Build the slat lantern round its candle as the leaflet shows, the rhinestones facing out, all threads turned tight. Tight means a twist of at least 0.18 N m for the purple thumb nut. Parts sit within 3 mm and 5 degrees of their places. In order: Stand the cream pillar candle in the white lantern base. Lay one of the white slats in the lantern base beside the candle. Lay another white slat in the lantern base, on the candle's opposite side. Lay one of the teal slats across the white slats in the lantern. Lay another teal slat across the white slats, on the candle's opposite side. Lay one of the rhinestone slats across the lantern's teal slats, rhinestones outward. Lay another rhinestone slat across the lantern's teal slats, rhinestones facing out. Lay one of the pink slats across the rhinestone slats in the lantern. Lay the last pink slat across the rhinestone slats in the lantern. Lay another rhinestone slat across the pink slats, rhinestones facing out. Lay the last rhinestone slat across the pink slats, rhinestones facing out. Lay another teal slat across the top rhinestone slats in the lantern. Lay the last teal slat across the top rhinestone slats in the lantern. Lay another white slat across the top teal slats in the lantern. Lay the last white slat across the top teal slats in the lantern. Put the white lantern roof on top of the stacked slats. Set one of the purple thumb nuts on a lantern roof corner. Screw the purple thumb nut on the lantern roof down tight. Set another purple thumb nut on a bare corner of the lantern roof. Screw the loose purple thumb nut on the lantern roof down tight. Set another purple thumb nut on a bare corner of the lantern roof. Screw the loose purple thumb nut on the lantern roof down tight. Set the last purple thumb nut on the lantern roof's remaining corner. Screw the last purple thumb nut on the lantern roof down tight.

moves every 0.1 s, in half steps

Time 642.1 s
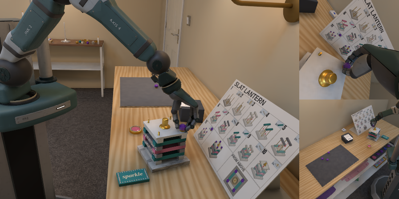C523 R532599429492599485599509507017t515531624i521564625m504563625e435495441

R500496493526544501500
R498498494526546499500
R498498494527544496500
R498498494524540495500
R498498497515526497500
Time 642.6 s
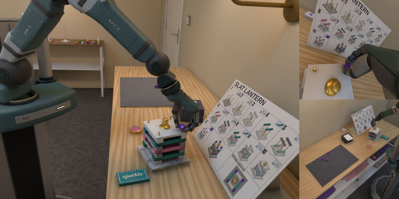C523 R533599428494599511595509471017t515531624i521564625m504563625e435495440

hold
hold
R498498497508512497500
R498498497515526494500
R495498496519532492500
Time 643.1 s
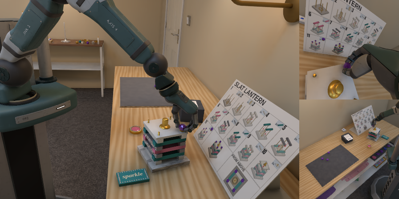C523 R533599428500598519591508459017t515531624i521564625m504563624e435494440

R495498496519532492500
R495498496519532489500t505530487m500488497
R495498496519530489500
R496498498513518494500
hold
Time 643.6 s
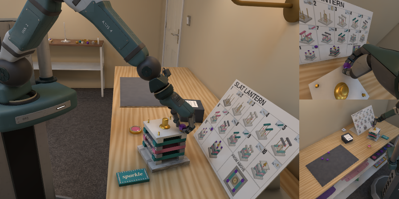C523 R532599428513594531580509440017t514531624i520565626m503562625e433493439

R498498501
hold
R498498501498498501500t504524491i500483494m501492497
R500498503493488505500t501508498i500494499m500497499
R502496503487476509500t500499500i500501500m500501500
R503496505484470512500t499497500i499503500m500503500
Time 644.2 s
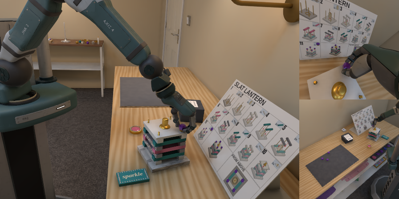C523 R532599428505597525586508449020t515529624i521566626m503563625e433493439

R502498506483470510500t499496500i499505500m500505500
R502498506481470508500t499492500i500508500m500509500
R502498506481468508500t500493500i501506499m501509500
R502500506476460507500t501496500i501501499m501505500
R502500506470448506500m501501500
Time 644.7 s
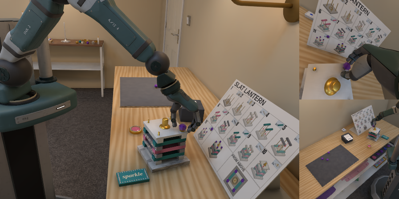C523 R532599428493600505597508478036t515522624i521573625m504573625e435494440

R502500506466444504500t500501500i500498500m500499500
R497500507467444502500t500501500
R496502508464444498500
R497502507465446496500
R498500504478466496500
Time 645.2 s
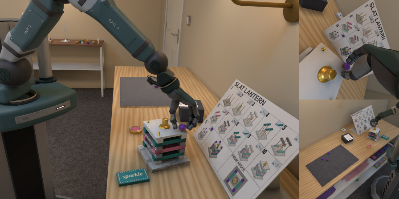C523 R532599428499596471596508526034t515522624i521571625m504572625e435494442

hold
hold
hold
Rt500505500i500496500m500495500
hold
Ri500496500m500495500
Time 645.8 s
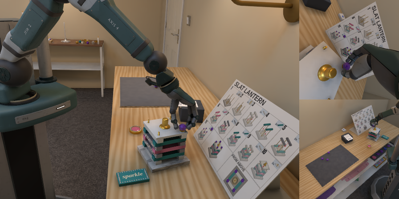C523 R532599429500595470596509528026t515526624i521568625m504568625e434494442

Rt500504500i500496500m500495500
Rt500504500i500501500m500495500
Rt500504500i500501500m500499500
Rt500499500i500499500m500499500
Rt501511497i500491498m500495498
Rt502523492i500483495m500490496
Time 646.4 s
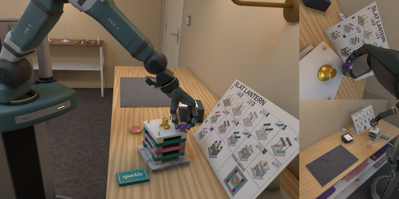C523 R532599429500595470596509527021t515530624i521567625m504565626e434494442

Rt503531486i499478492m501488495
Rt502524491i499484495m501491497
Rt502520493i499487496m501492497
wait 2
R500500497512518504500
R503500493523536505500
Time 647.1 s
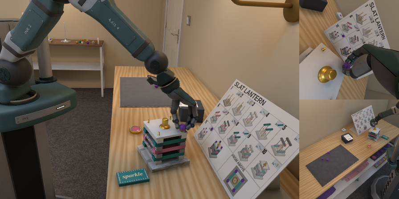C523 R532599429496597476598508519018t515532624i522565625m504564625e435494442

R503498493528544505500
R503498493528546502500t504524491i498485495
R500500493526544499500t506527489i498483494m500490496
R500498493523540498500t507530487i498481493m500489496
R498498494514526500500t508530487
